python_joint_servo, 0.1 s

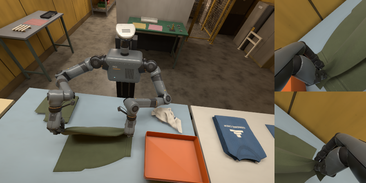R joints 26 66 -14 115 53 -80 38, 598 -328 199, 1 0 -100, 100 -2 1, 2, tips 16 35 124, 24 52 125, 6 54 125, -13 47 121. L joints 36 35 -43 118 27 -96 59, 545 74 103, -10 0 -100, -99 3 10, 1, tips 18 -34 124, 24 -51 125, 6 -51 125, -13 -48 121. Torso joints 608. Base. Camera 923 89 959, -67 3 -74, -4 100 8
right.servo_j([0.462, 1.151, -0.244, 2.012, 0.927, -1.400, 0.664])
right.gripper.move(0.002)
right.move_thumb(0.016, 0.035, 0.124)
right.move_index(0.024, 0.052, 0.125)
right.move_middle(0.006, 0.054, 0.125)
right.move_ring(-0.013, 0.047, 0.121)
left.servo_j([0.636, 0.617, -0.745, 2.067, 0.470, -1.676, 1.029])
left.gripper.move(0.001)
left.move_thumb(0.018, -0.034, 0.124)
left.move_index(0.024, -0.051, 0.125)
left.move_middle(0.006, -0.051, 0.125)
left.move_ring(-0.013, -0.048, 0.121)
torso.move(0.608)
base.move(0.000, 0.000, 0.000)

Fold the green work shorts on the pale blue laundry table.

right.servo_j([0.404, 1.173, -0.199, 2.069, 0.938, -1.407, 0.678])
right.gripper.move(0.000)
right.move_thumb(0.022, 0.076, 0.102)
right.move_index(0.022, 0.027, 0.112)
right.move_middle(0.006, 0.040, 0.117)
right.move_ring(-0.012, 0.047, 0.121)
left.servo_j([0.609, 0.626, -0.748, 2.117, 0.461, -1.699, 1.043])
left.gripper.move(0.000)
left.move_thumb(0.023, -0.074, 0.103)
left.move_index(0.022, -0.026, 0.112)
left.move_middle(0.006, -0.039, 0.118)
base.move(0.014, 0.000, 0.000)
